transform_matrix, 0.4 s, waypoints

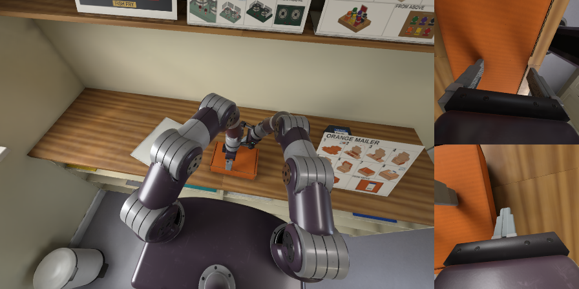R 574 -24 75, 11 42 -90, 99 -2 11, 0. L 434 31 92, -8 1 -100, -100 2 8, 94. Base. Head 12 58. Camera 11 13 907, 52 11 -85, 21 -98 0
right matrix: -0.024 0.994 0.106 0.574 0.907 -0.023 0.422 -0.024 0.421 0.107 -0.901 0.075; gripper: 0.000
left matrix: -0.020 -0.997 -0.080 0.434 -1.000 0.019 0.006 0.031 -0.005 0.080 -0.997 0.092; gripper: 0.094
base: 0.000 0.000 0.000
head: 0.207 1.006

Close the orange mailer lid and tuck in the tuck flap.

right matrix: -0.025 0.994 0.106 0.575 0.907 -0.022 0.420 -0.023 0.420 0.106 -0.901 0.075
left matrix: -0.020 -0.995 -0.095 0.434 -1.000 0.019 0.006 0.031 -0.004 0.095 -0.995 0.087
